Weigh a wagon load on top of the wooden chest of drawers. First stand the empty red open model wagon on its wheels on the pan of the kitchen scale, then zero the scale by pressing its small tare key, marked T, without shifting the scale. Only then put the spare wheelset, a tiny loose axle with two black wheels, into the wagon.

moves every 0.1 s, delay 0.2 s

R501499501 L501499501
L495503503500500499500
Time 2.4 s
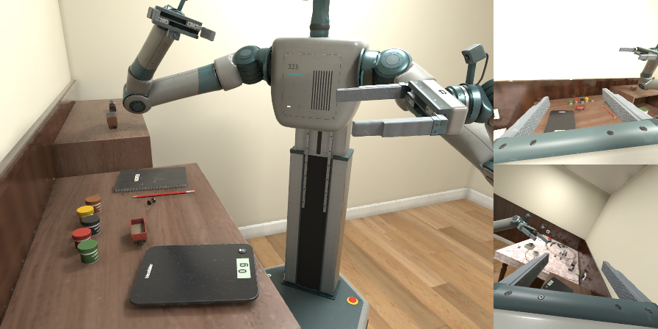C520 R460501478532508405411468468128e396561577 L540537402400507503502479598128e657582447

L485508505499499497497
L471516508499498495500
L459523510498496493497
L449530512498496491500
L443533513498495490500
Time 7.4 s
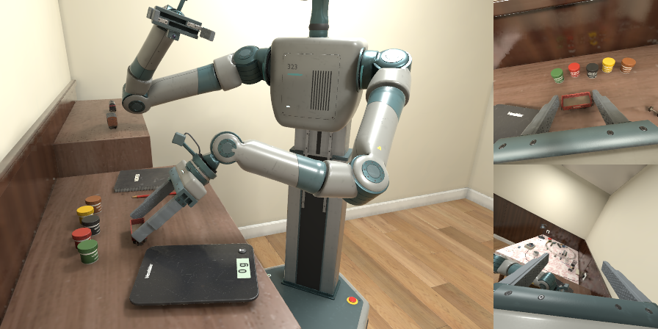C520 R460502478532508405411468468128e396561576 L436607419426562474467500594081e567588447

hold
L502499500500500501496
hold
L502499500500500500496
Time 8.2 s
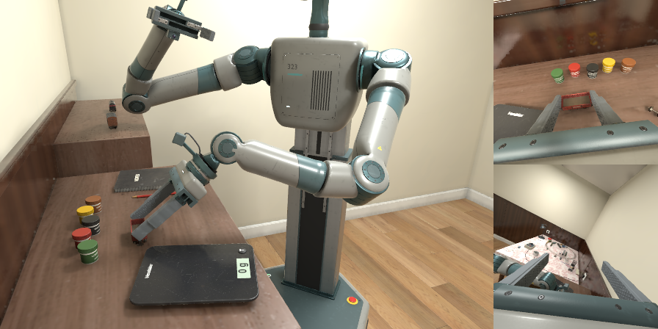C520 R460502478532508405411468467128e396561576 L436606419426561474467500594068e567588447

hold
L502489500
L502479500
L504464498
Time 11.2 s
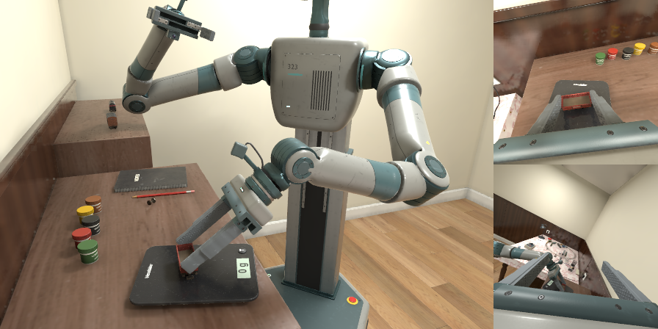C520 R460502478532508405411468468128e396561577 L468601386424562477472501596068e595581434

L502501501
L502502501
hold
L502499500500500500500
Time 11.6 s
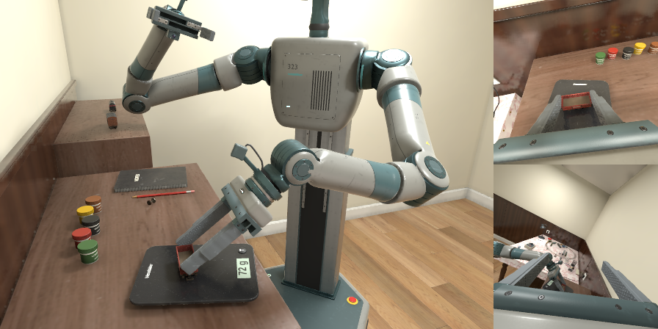C520 R460502478532507405411468468128e396561577 L468602386424561477472501596068e595582435

hold
hold
hold
L501499501
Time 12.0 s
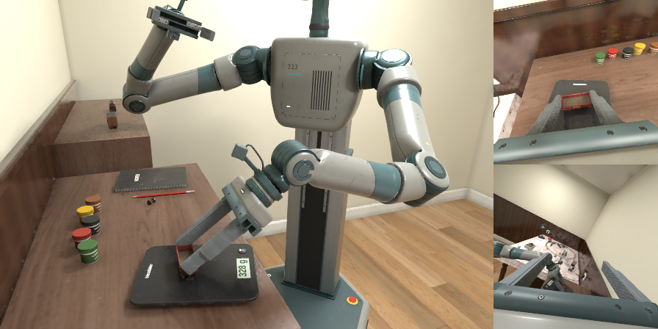C520 R460502478532508405411468468128e396561577 L468602386424561477472500596068e595582435

hold
L501499501500500500520
hold
hold
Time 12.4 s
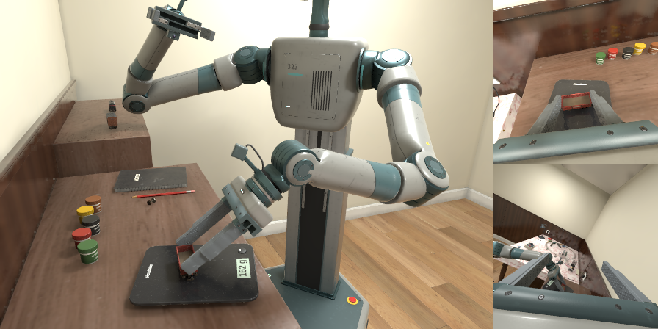C520 R460502478532508405411468467128e396561577 L468602386424561477472500596068e595582435

hold
hold
hold
L504489502
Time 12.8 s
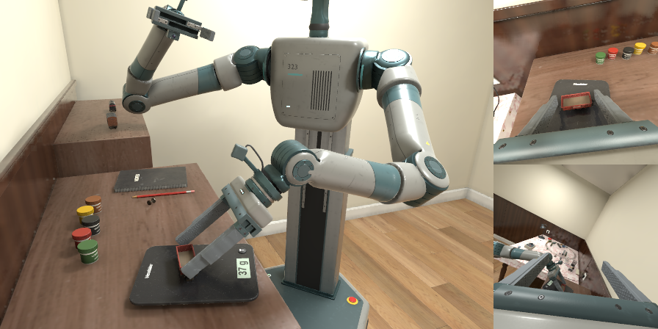C520 R460502478532508405411468467128e396561577 L468602386424561477472500596088e595582435

L508480503
L516469506
L525467512500501500494
L537477520501502500500
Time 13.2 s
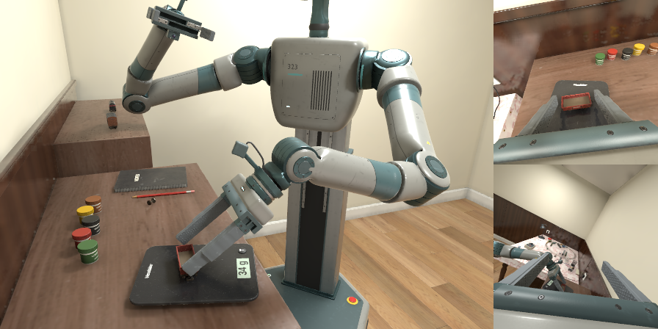C520 R460502478532508405411468468128e396561577 L469600386424561477472500596088e595581434

L547491528501503500460
L552505533501504500460
L551513533501504499460
L540523527501503499465
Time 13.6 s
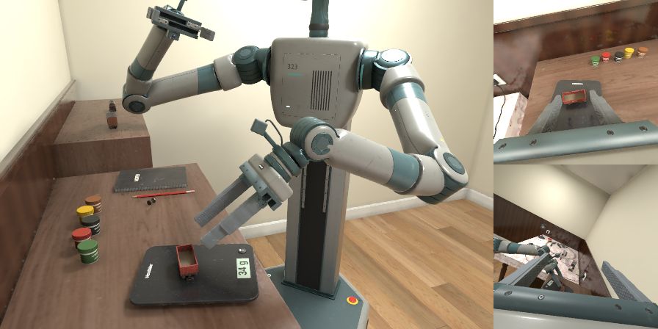C520 R460502478532507406411468467128e396561577 L479592391424561478473500596053e605580433

L527530518501502500469
L514530510
L506525505
L502515502
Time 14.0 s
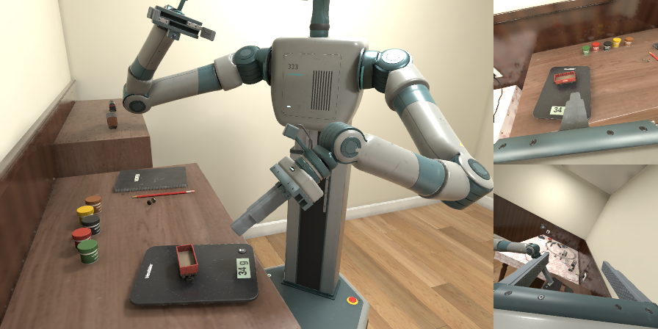C520 R460501478532507406411468467128e396561577 L493598400424562481476500597000e620585436

hold
hold
hold
L501499501
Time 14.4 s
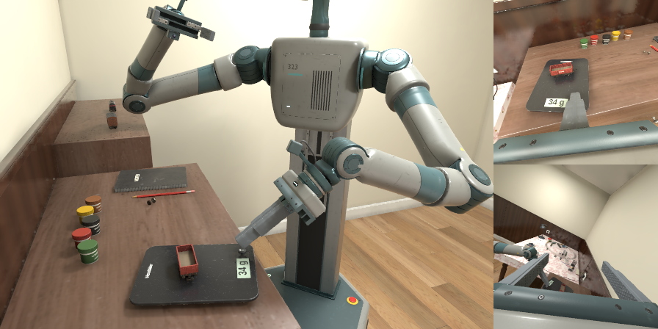C520 R460502478532508405411468467128e396561577 L494604401423562482476499597000e623588438

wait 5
L500500501
L500502501
L500503501
L501503500
L501502500
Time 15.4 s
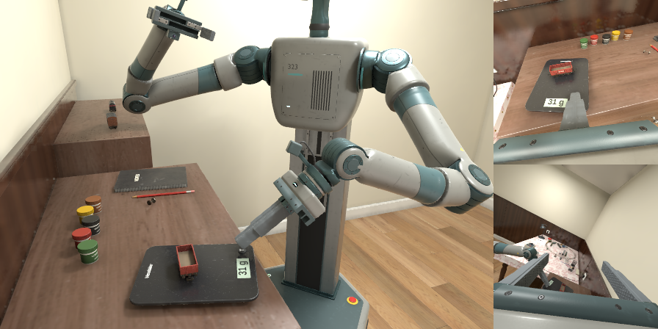C520 R460502478532508405411468468128e396561577 L494605401423562482476499597000e623588439

L501502500
L501502501
L501502501
hold
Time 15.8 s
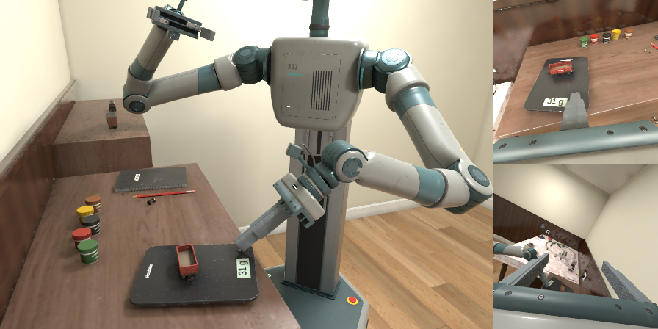C520 R460502478532508405411468468128e396561577 L494606401423562482476499597000e623589439

L502502501
hold
L502502500
L501502500
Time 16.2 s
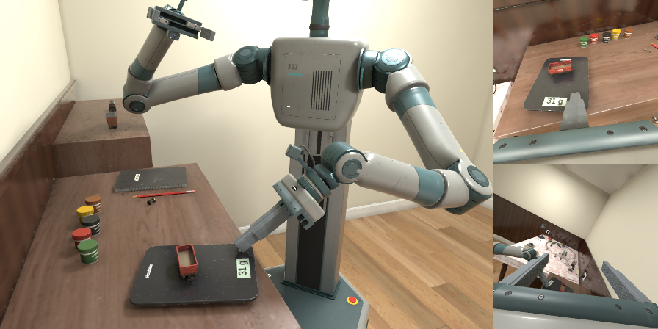C520 R460502478532508405411468468128e396561577 L493607401423562482476499597000e623589439

L501503500
L501499501
hold
hold
hold
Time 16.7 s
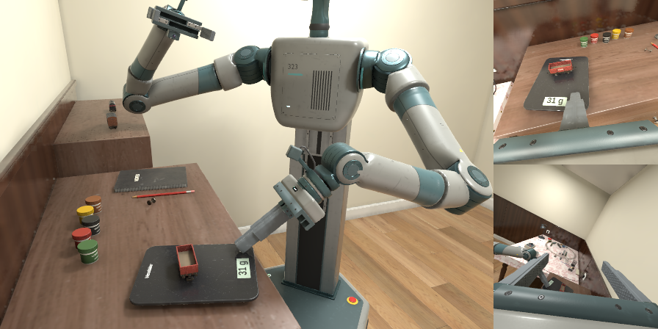C520 R460502478532507405411468468128e396561577 L494607401423561482476499597000e623590439

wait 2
L501494501
L501489501
L501489500
L501492500
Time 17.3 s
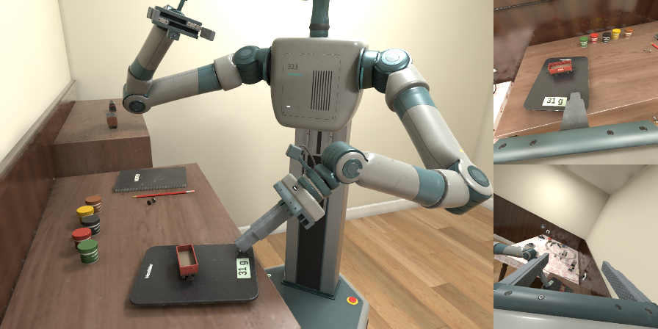C520 R460502478532508405411468468128e396561577 L494607401423562482476499597000e623589439

hold
hold
hold
L500489501
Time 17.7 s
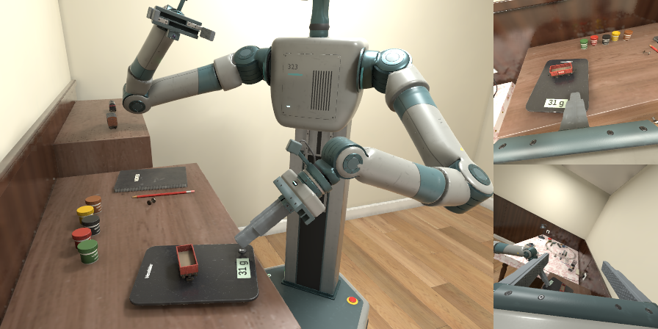C520 R460502478532508405411468468128e396561577 L494604401423562482476499597000e622588438

L498479504500501500510
L487475515500505500507
L475480528500510500500
L462487540500514500506
L455493547500516500512
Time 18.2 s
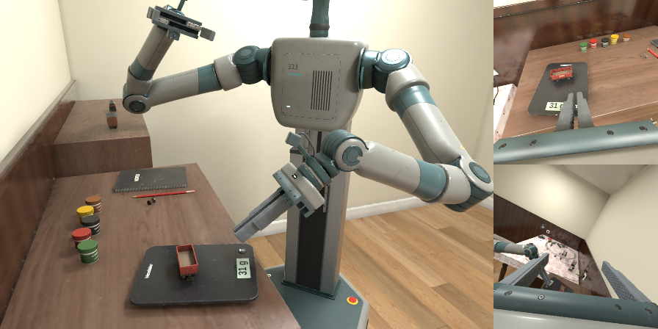C520 R460502478532508405411468468128e396561577 L493599402423562483478499597004e621586437

L452496551500518500500
L452498552500518500505
L452498552499518500500
L453498552500518500506
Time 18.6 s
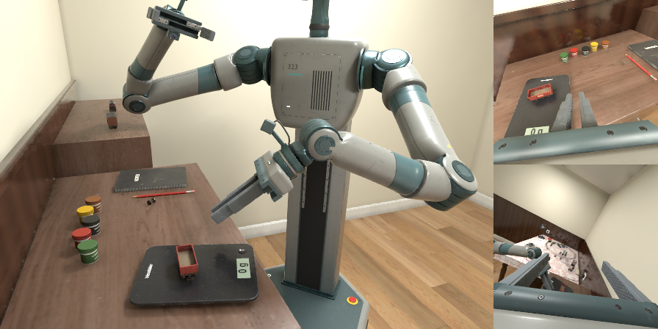C520 R460502478532508405411468468128e396561577 L478596416422562496495499600016e609585435

L453498552500519500500
L453498552500519500505
L453498552500518501500
L453499552500518501506
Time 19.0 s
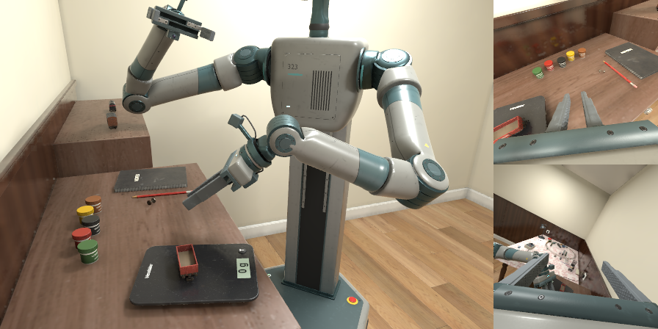C520 R460502478532508405411468468128e396561577 L462596433423562512515499599027e593584436

L454498551500518501500
L456499550500518500503
L461505545500515500500
L468511537499512500500
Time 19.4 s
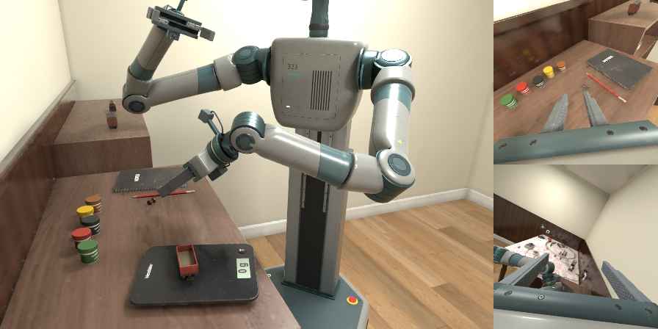C520 R460502478532508405411468468128e396561576 L446596449427562529536499593038e575581439

L480518524499508501500
L490518512
L498513504
hold
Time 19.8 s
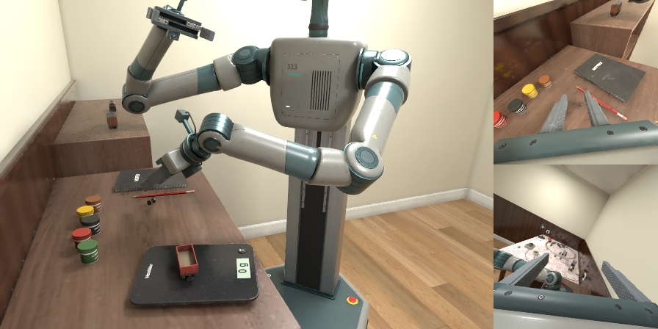C520 R459502478532508405411468468128e396561576 L434599462432562540550500586041e561579445

L502501501500500500500
hold
hold
hold
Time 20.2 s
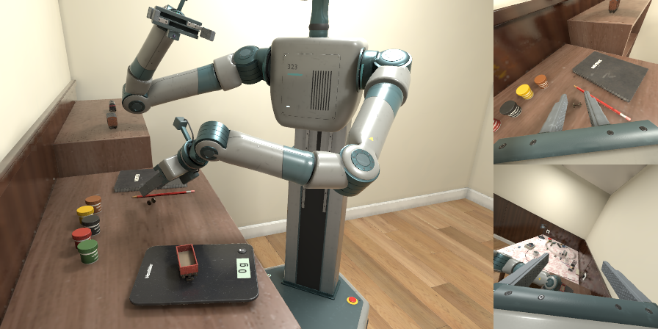C520 R460502478532508405411468467128e396561576 L433603463432562540551500586041e561581446

hold
hold
L502498500
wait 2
L500508501500499500497
L498516501501499500496
L498522501
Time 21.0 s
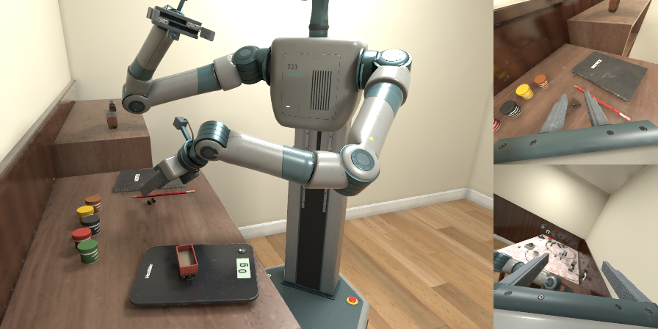C520 R460502478532508405411468467128e396561576 L433603463433562540551500586041e561581446

L499520501
L501514501
hold
hold
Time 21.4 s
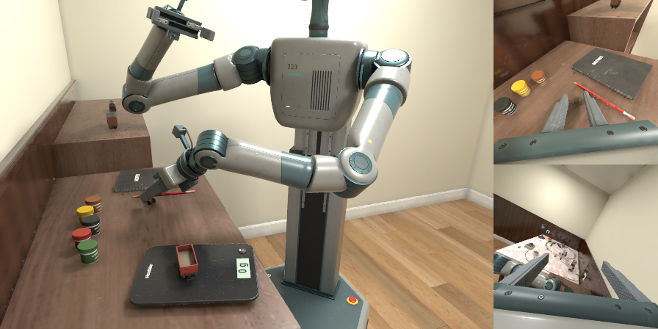C520 R460502478532508405411468468128e396561576 L432609463432562541551499586037e560584448

L501499500500500501496
hold
L501499500500500500496
hold
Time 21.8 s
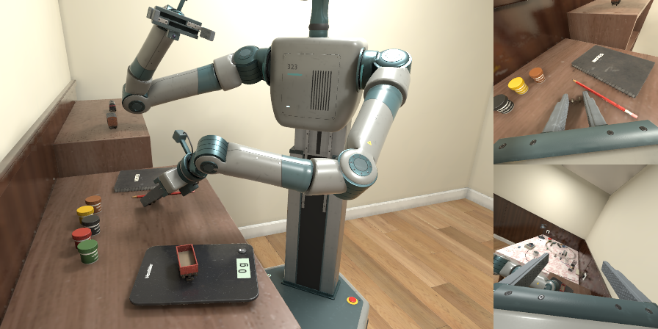C520 R460502478532508405411468468128e396561576 L432611463432561540551499586033e561585448

L502499501499500500496
hold
L502498501500500500496
hold
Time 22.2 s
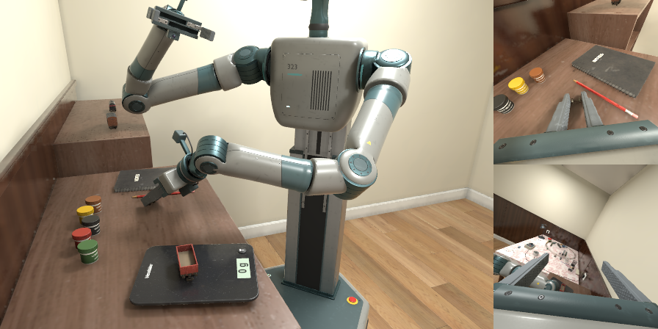C520 R460502478532507405411468468128e396561576 L432611463432561540551499586027e561585448

hold
hold
L501488500
L502476500
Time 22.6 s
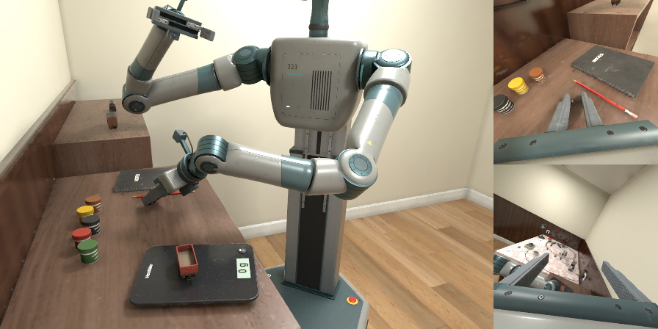C520 R460502478532508405411468468128e396561576 L432611463432562540551499586027e561585448

L503459496500498500500e497483492
L507451489500496500500
L514457472500491499500
L521469454499487499500
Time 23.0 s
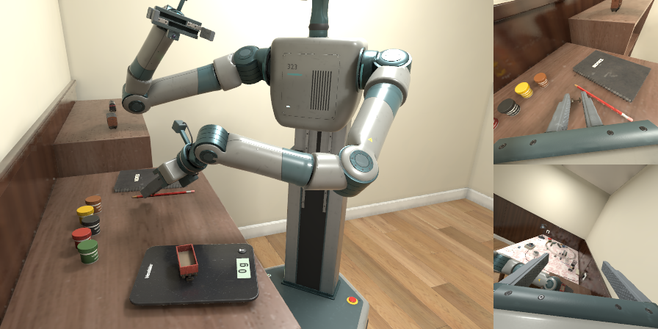C520 R460502478532507405411468467128e396561576 L432603463432562540550499587027e560582446

L527483441500483498500
L530491435500481498500
L532495433500479498500
L532497433499479498500
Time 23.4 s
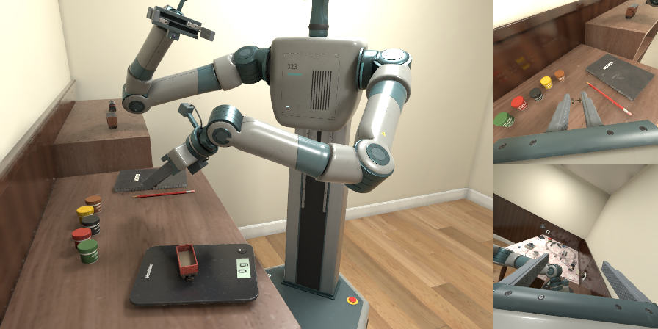C520 R460502478532507406411468467128e396561576 L439593448428563529536499593027e566576440

L532497432499479497500
L532497432499480497500
L533497431499479497500
L533497431499479497500
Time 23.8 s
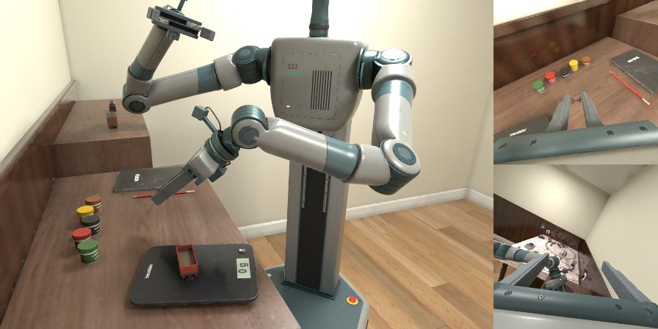C520 R460502478532507405411468468128e396561577 L449592426425565511513498599027e578575435

L533497432499479498500
L533498433500480498500e515495494
L531502439500481498500
L527506448499484498500
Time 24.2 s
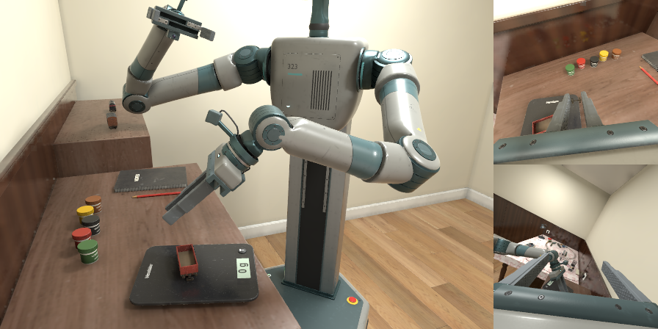C520 R460502478532508405411468467128e396561577 L459592403426567493490499599027e586572431

L519512464499488498500
L511515480
L505513493
hold
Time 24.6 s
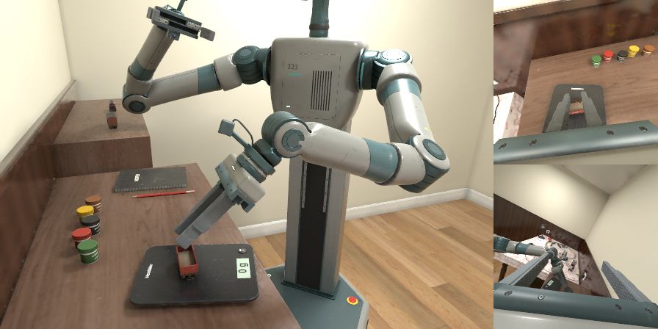C520 R460502478532508405411468467128e396561577 L467593388430569482474499597027e590571430

L502501500
hold
hold
L501499501
L501501501
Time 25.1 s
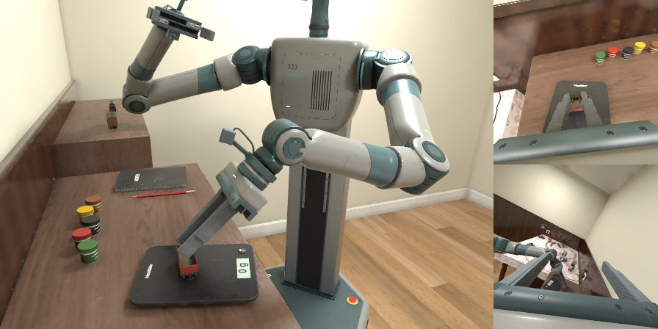C520 R460502478532508405411468468128e396561577 L468597385431569480472500596027e591572431

L501503501
L502505501
L502505501
L502505500
L501504500
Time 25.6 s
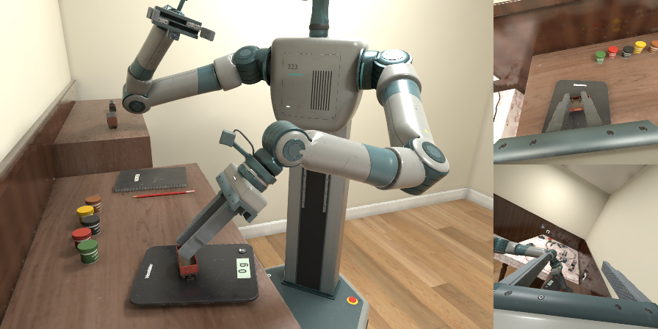C520 R460502478532508405411468468128e396561577 L468598385431569480472500596027e591573431

L501505501
L501504501
L502504501
hold
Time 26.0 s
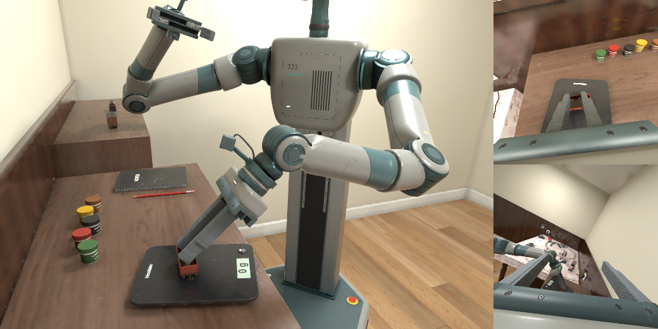C520 R460502478532508405411468468128e396561577 L468600385431569480472500596027e591574431

L502502501
hold
L501501501
L501501501
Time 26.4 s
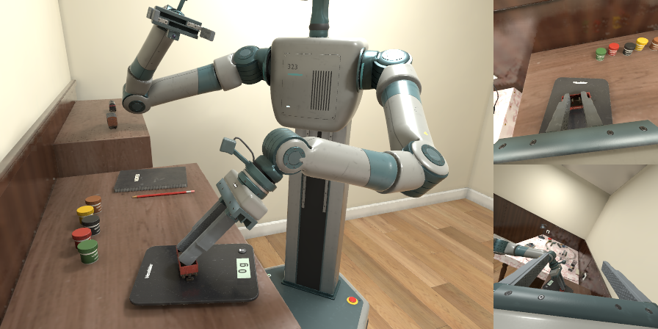C520 R460502478532508405411468468128e396561577 L468601385431569480472500596027e591575432

L501502501
hold
L501499500
hold
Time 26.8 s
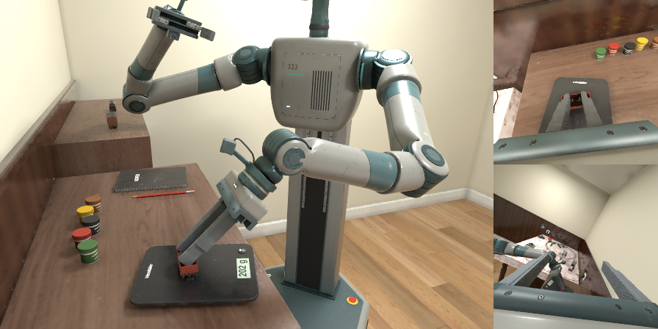C520 R460502478532507405411468468128e396561577 L468602386431569480472500596027e591575432

hold
hold
hold
hold
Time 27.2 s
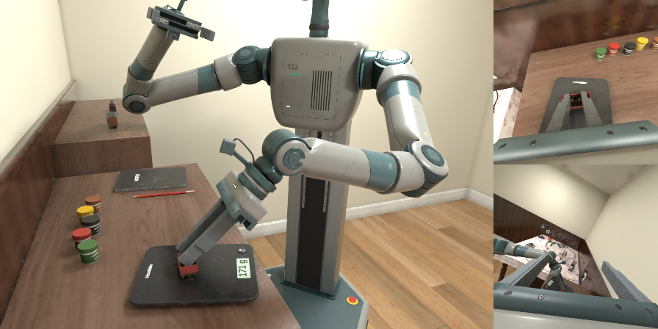C520 R460502478532508405411468467128e396561577 L468602385431569480472500596027e591575432

hold
L502499501500500500510
L502499501500500500505
hold
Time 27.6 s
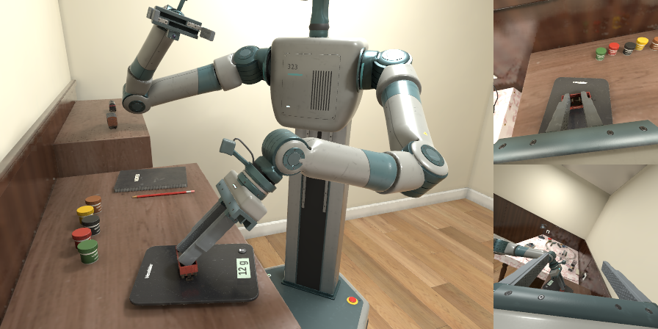C520 R460502478532508405411468468128e396561577 L468602385431569480472500596027e591575432

hold
L501497500
L501489500
L502481501
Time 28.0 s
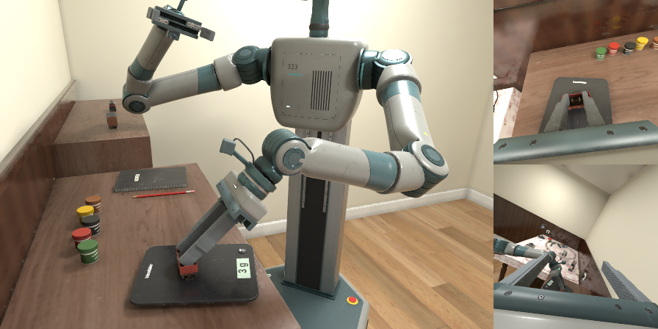C520 R460502478532508405411468468128e396561577 L468602386431569480472500596032e591575432

L505472502
L510467503500500500504
L518460505
L525458507500500500521
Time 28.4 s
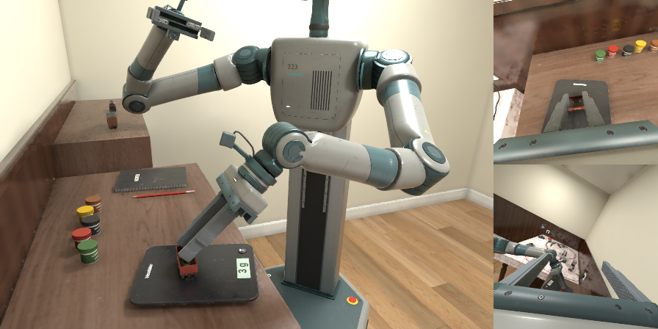C520 R460502478532508405411468468128e396561577 L469598386431570480472500596032e591573431

L528459508
L525464508500500500513
L520473506
L514480504
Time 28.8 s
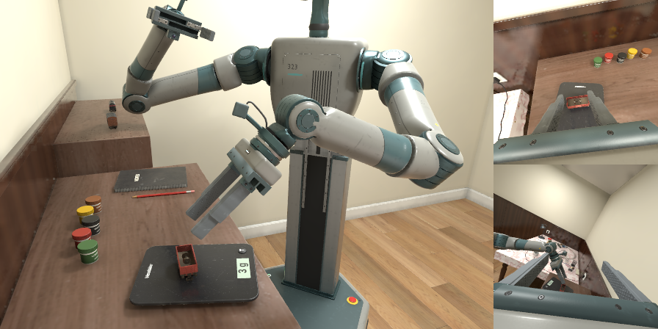C520 R460502478532507406411468467128e396561577 L474586387431569479471500596057e597567428

L509488503
hold
hold
hold
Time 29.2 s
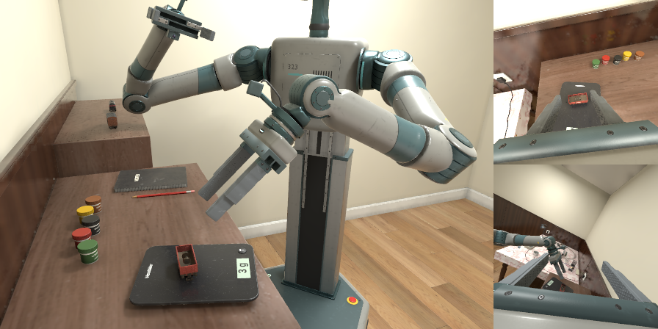C520 R460502478532507405411468467128e396561577 L480577389431569479471500596070e601564427

hold
hold
hold
hold
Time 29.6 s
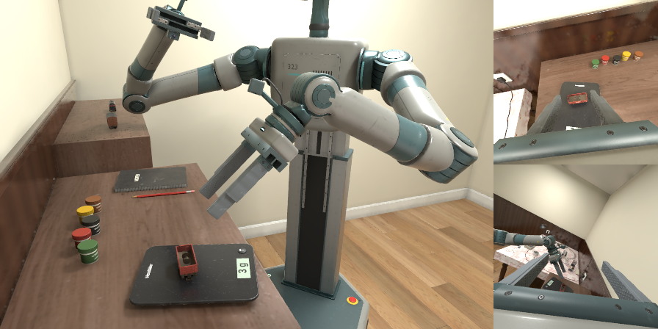C520 R460502478532508405411468467128e396561577 L480577389431569479471500596070e601564426

hold
hold
hold
hold
